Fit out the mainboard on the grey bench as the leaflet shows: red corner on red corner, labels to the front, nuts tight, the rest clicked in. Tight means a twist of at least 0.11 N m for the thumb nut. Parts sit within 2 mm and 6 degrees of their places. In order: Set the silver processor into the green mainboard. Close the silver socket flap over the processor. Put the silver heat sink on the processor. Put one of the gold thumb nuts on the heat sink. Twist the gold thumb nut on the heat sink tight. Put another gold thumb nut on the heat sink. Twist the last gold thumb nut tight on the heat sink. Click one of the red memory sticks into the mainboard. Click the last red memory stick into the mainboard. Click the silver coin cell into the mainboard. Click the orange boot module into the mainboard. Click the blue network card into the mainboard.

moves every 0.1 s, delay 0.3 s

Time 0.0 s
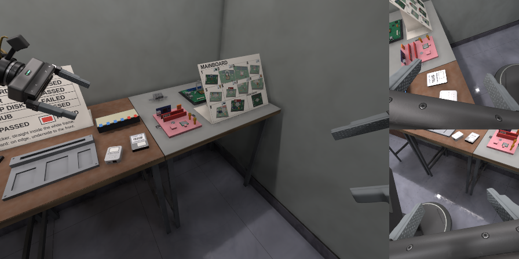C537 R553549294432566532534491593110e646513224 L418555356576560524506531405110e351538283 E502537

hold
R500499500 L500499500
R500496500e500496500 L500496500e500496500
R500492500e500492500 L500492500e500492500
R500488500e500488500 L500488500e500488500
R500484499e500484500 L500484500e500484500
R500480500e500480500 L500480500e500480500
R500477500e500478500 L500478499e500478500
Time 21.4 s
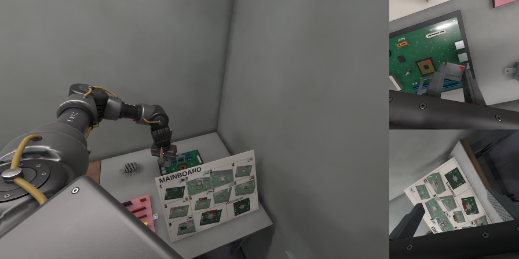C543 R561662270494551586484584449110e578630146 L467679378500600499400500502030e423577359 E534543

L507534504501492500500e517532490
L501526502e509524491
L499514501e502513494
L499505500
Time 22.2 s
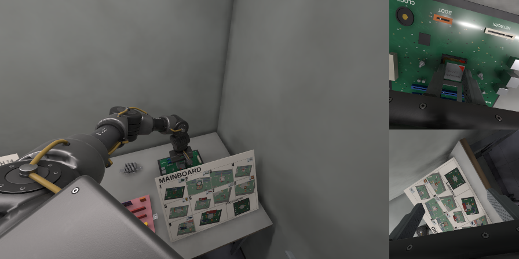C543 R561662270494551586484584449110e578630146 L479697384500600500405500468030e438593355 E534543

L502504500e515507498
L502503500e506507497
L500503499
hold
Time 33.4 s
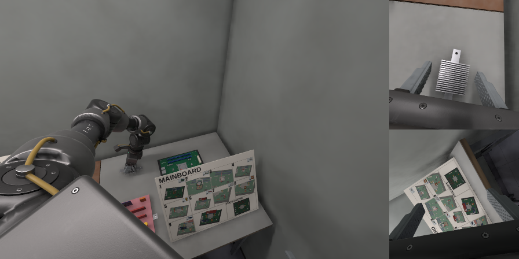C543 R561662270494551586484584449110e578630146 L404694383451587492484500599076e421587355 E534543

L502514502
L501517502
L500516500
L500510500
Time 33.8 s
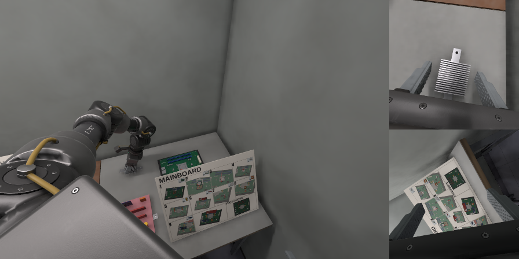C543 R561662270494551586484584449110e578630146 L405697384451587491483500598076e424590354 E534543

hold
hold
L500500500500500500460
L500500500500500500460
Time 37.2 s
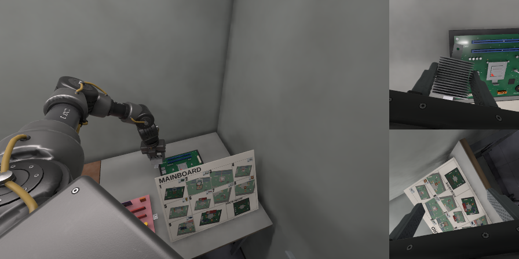C543 R561662270494551586484584449110e578630146 L452681384509599507599491491055e408568356 E534543

L539501501515541490500
L538504501517540491500
L536511500519538491500e507518499
L533518500519534492500e510524498
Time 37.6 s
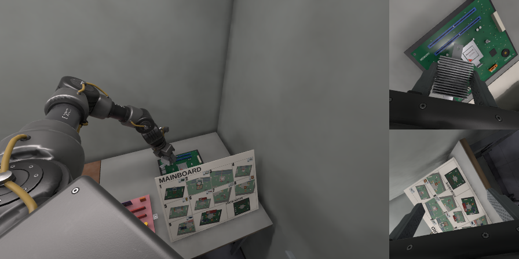C543 R561662270494551586484584449110e578630146 L468681385530595512574485434055e410569356 E534543

L521522500513522495500e513523499
L510523500506510498500
L503515500
hold
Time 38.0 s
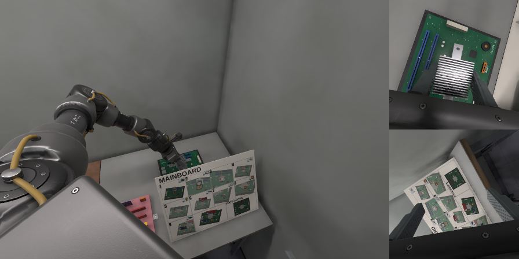C543 R561662270494551586484584449110e578630146 L481688385546587516535499406055e414578356 E534543

hold
hold
L499501500
L500502500501501500500
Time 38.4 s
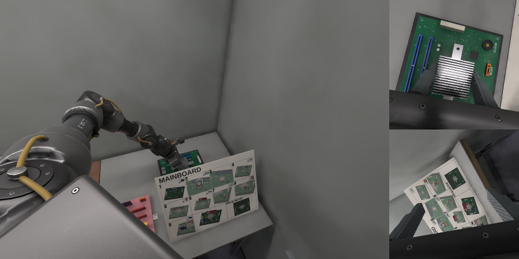C543 R561662270494551586484584449110e578630146 L482692385547587516533500406055e416580355 E534543

L500503500
L500503499
L500503499
L500503500
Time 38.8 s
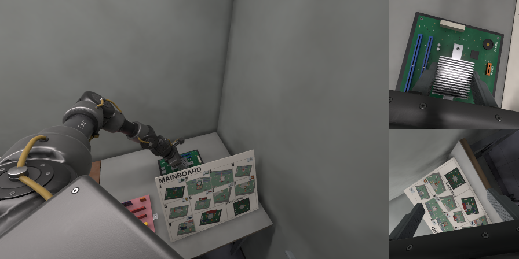C543 R561662270494551586484584449110e578630146 L482693385547587517532501405055e416581355 E534543

L500504500
L500504500
L500504500
L500503500
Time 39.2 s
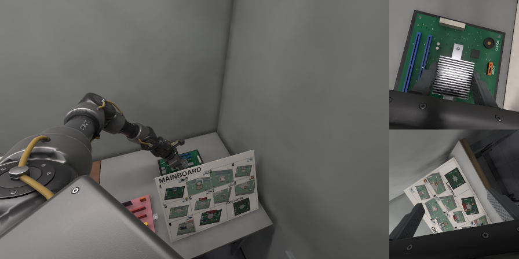C543 R561662270494551586484584449110e578630146 L482694385547587517532501405055e417582355 E534543

hold
L500501500
hold
hold
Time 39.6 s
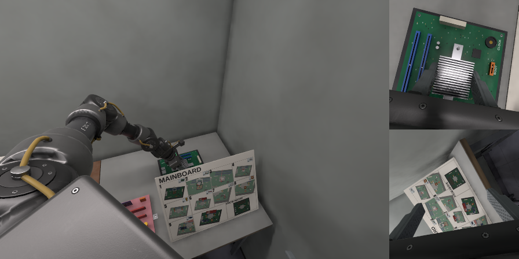C543 R561662270494551586484584449110e578630146 L482696385547587517532501405055e418583355 E534543

L500501500500500500513
hold
hold
hold
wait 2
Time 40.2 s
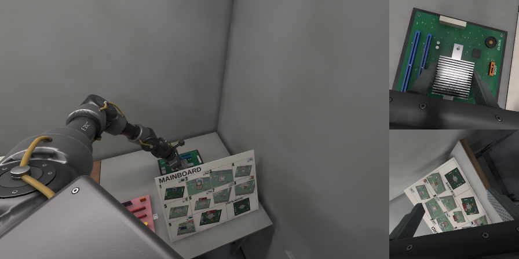C543 R561662270494551586484584449110e578630146 L482696385547587517532501405068e418583355 E534543

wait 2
L500488498
L498475497499499500460
L485465491495492500500
L470465482491485500500
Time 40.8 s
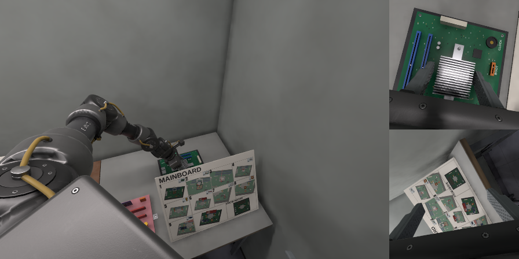C543 R561662270494551586484584449110e578630146 L482694385547587516532501405068e417582355 E534543

L455475473487478500500
L446489468485473501500
L441498465484471501500
L441501465484470501500e460487475
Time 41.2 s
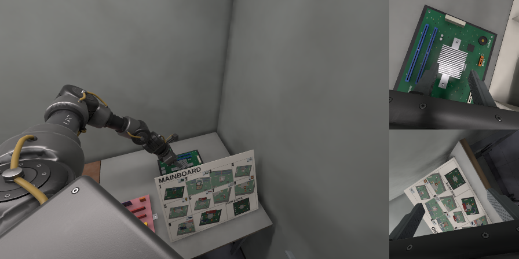C543 R561662270494551586484584449110e578630146 L470681378544589516550491414038e401572352 E534543

L441501465485469502500e464486475
L442501465486469502500
L442501465487470503500
L442501465487470503500
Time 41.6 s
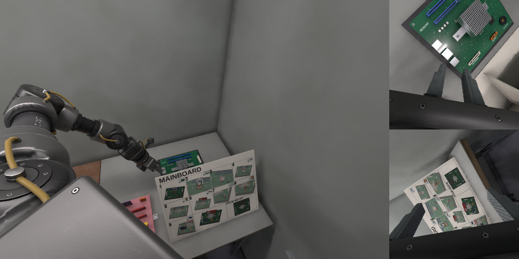C543 R561662270494551586484584449110e578630146 L446681364536593513581476447028e385567341 E534543

L442501465488469503500
L443501465489468503500
L446501464490467503500
L455501463490466504500
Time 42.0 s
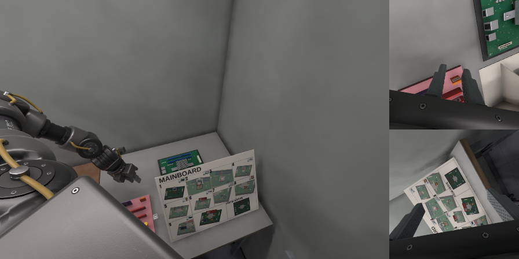C543 R561661270494551586484584449110e578630146 L422681349527596510596474493028e372561329 E534543

L483501463490464505500
L515500465491463505500
L540500467492464505500
L553500470493466505500
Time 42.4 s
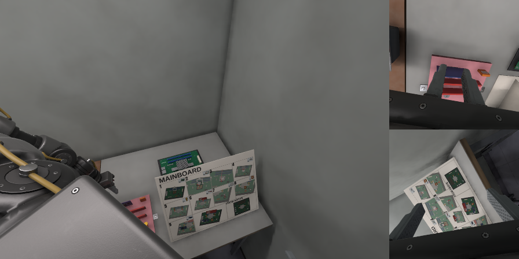C543 R561661270494551586484584449110e579630146 L405681334517598507588481544028e366556321 E534543

L557501473494468505500
L555501473495469505500
L552506475497471505500
L548512477498473505500
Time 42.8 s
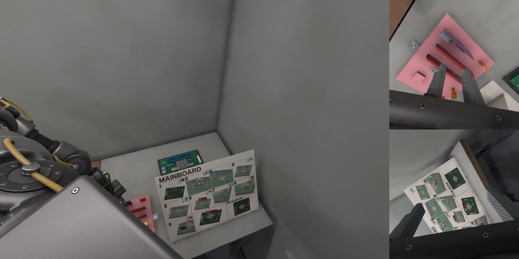C543 R561661270494551586484584449110e578630146 L424681321508600503557493582028e375565332 E534543

L535517483498480503500
L520520491498489502500
L506516496499495501500
hold
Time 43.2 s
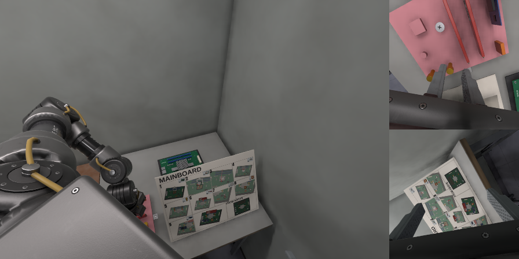C543 R561662270494551586484584449110e578630146 L443685311501600501523499597028e398582347 E534543

hold
hold
L501500500
hold
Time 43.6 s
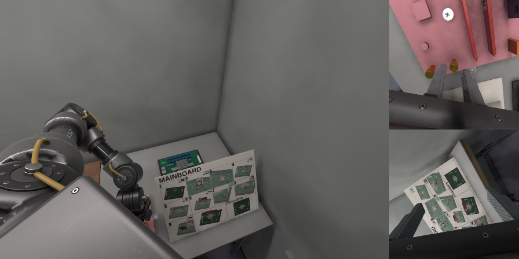C543 R561661270494551586484584449110e579630146 L445690310500600500519500598028e403586347 E534543

hold
L500500500
hold
hold
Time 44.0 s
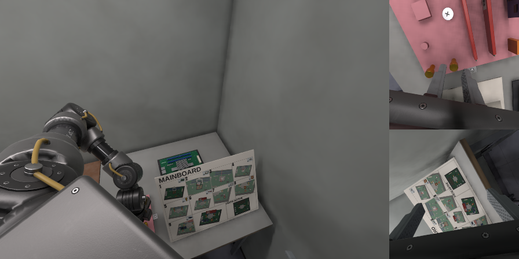C543 R561662270494551586484584449110e578630146 L444690310500600500519500598028e402586347 E534543

L501506500
L501512500
L500514499
L499512500
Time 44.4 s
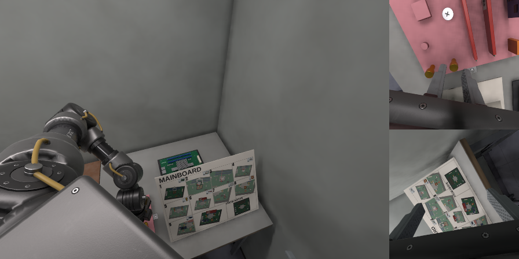C543 R561661270494551586484584449110e578630146 L445691310500600500519500598028e403586347 E534543

L499508500
hold
hold
L501499500500500500472
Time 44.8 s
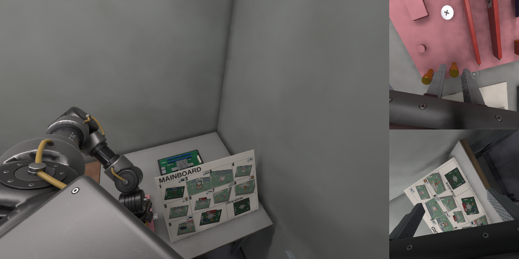C543 R561661270494551586484584449110e578630146 L445696310500600500519500598028e403589346 E534543

hold
L500500500
hold
hold
hold
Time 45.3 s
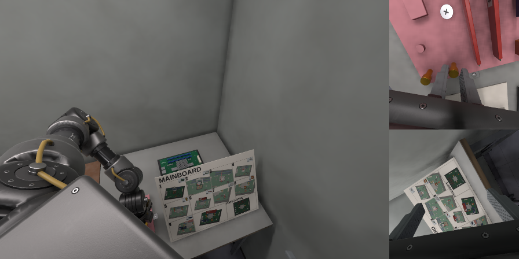C543 R561661270494551586484584449110e578630146 L445695310500600500519500598015e403589346 E534543

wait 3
L499500500
hold
hold
L499488500
L497475501500499501500
L486463506500494501500
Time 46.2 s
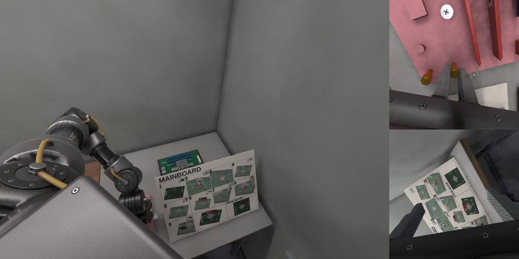C543 R561661270494551586484584449110e578630146 L445695310500600500519500598014e403589346 E534543

L473458512500487500500
L458469519500480500500
L447484524500475500500
L441495527500473500500
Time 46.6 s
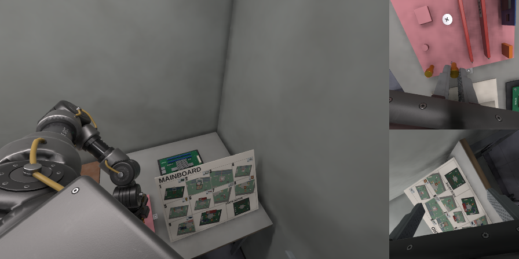C543 R561662270494551586484584449110e578630146 L439682313500600500510500599014e393578345 E534543

L441498529500471499500
L450499535500467499500
L464499540500464500500
L498500543501464501500
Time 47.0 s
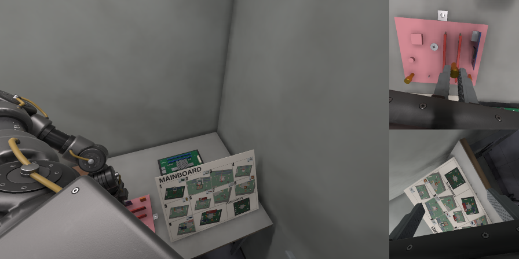C543 R561661270494551586484584449110e579630146 L416678324500600500472500596014e373562329 E534543

L530500543501466501500
L550500541500470501500e534518537
L555500540500471500500e540516539
L555499539500472500500
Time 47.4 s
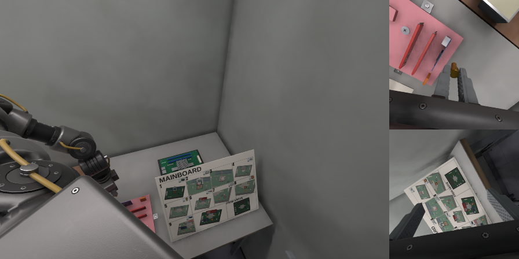C543 R562661270494551586484584449110e579630146 L413678341500600501428500570014e373561330 E534543

L553499537500472500500
L553499537500472500500
L553500537500472500500
L553501538500472500500e551511525
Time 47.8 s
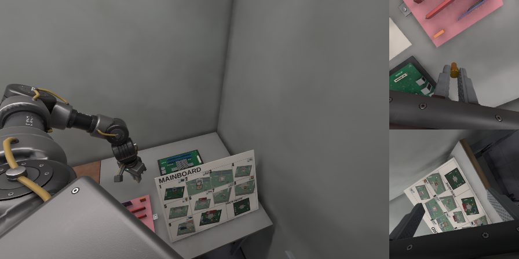C543 R561662270494551586484584449110e578630146 L435678357500600500406500535014e390568345 E534543

L552503537501473500500e552510522
L546510532501477500500
L536519524501481500500
L520523514501489500500
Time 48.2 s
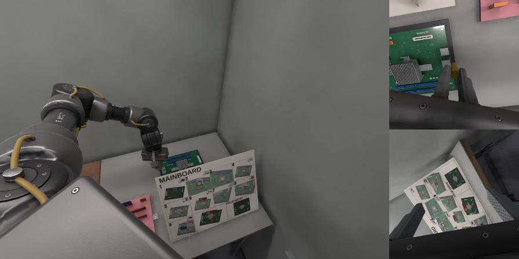C543 R561662270494551586484584449110e578630146 L457678373500600500400500495014e411573356 E534543

L506523505
L498515500
hold
hold
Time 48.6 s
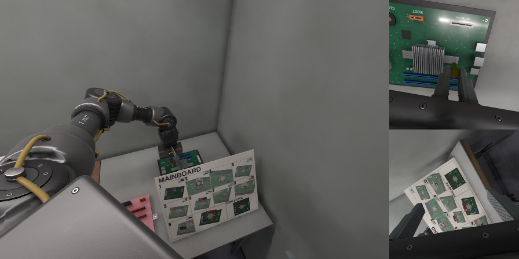C543 R561661270494551586484584449110e578630146 L467687380499600500403499477014e424580358 E534543

L500500500
hold
hold
L500502500499501500500
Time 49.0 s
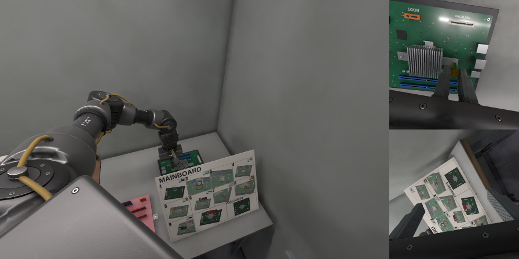C543 R561661270494551586484584449110e578630146 L467688380500600501403500478014e424581358 E534543

L500504500499502500500
L500504499
L500504499
L500504500
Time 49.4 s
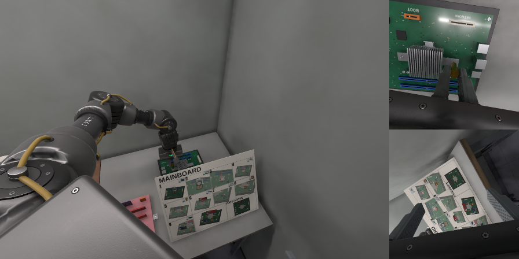C543 R561661270494551586484584449110e578630146 L467689380500600500402500479014e425581358 E534543

L500503500500503499500
L500502500500516499500
L500503500500531500500e506494503
L500503500500546500500
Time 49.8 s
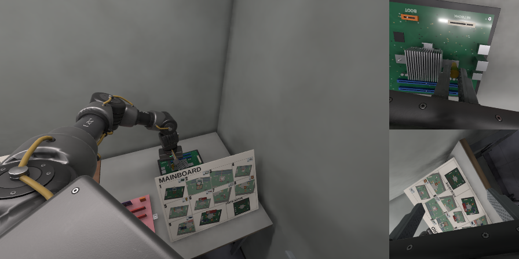C543 R561661270494551586484584449110e578630146 L467691380500600500402500481014e425582358 E534543

L500503500500555500500
L500503500500558500500
L500503500500559500500e508490504
L500503500500560500500
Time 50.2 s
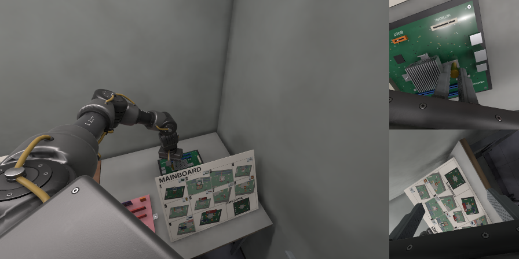C543 R561662270494551586484584449110e578630147 L467691380500600500408500539014e427579359 E534543

L500503500500561500500
L500503500500560500500e501499500
L500503500500560500500
L500503500500559500500e500501499
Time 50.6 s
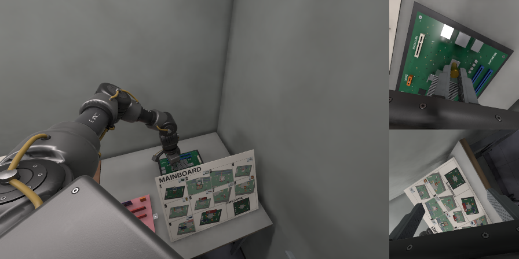C543 R561662270494551586484584449110e578630147 L467691380500600500469500595014e430575361 E534543

L500503500500560500500
L500503500500560499500e500502500
L500503500500559499500e498504499
L500503501500560500500e497504498
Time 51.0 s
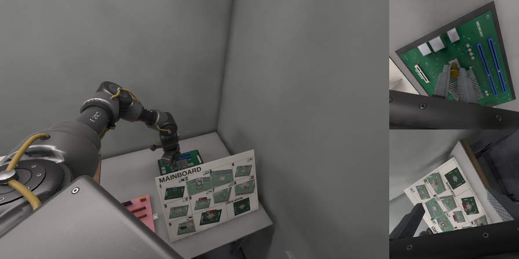C543 R561662270494551586484584449110e578630147 L467691380500600500553500585014e431575361 E534543

L500503501500560500500
L500503501500560499500e501501500
L500503501500559499500e500501500
L500503501500560499500e500502500
